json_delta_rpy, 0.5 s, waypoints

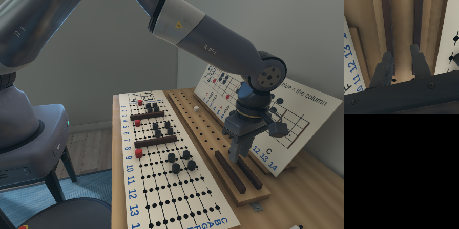R 633 -189 53, -1 0 -100, -97 -25 1, 30. Base. Camera 359 -481 383, 25 83 -50, 96 -28 1

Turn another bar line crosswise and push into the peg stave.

{"arm": {"position": {"x": 19.2, "y": -6.2, "z": -11.0}, "rotation": {"roll": -0.3, "pitch": -0.1, "yaw": -15.4}}, "base": {"forward": 0.1, "left": 0.0, "turn_left": 0.0}}
